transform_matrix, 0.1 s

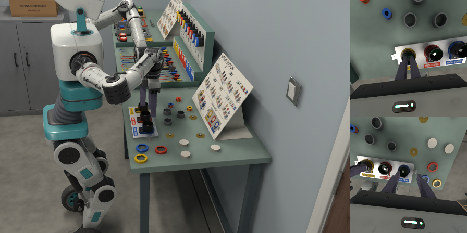R 316 -312 132, 0 0 -100, -14 -99 0, 60. L 328 -99 59, 0 0 -100, -14 -99 0, 10. Base. Camera -80 -1683 937, 30 81 -50, 95 -32 5
right matrix: 0.990 -0.138 0.002 0.316 -0.138 -0.990 0.001 -0.312 0.002 -0.001 -1.000 0.132; gripper: 0.060
left matrix: 0.991 -0.137 -0.004 0.328 -0.137 -0.991 0.000 -0.099 -0.004 0.001 -1.000 0.059; gripper: 0.010
base: 0.000 0.000 0.000

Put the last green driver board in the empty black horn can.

left matrix: 0.990 -0.138 -0.003 0.328 -0.138 -0.990 -0.001 -0.099 -0.003 0.001 -1.000 0.054; gripper: 0.000
